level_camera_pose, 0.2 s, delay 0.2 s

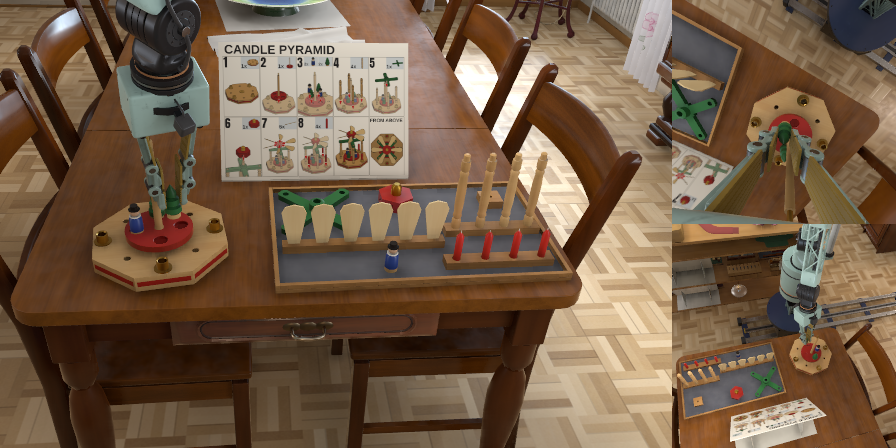R -260 627 990, -9 97 22, -90 2 -44, 23. Base. Camera 1544, 2 57 82, 100 -4 0
R435657498491597522410502456023 B500500500

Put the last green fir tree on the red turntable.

R428668498487597521415500448013
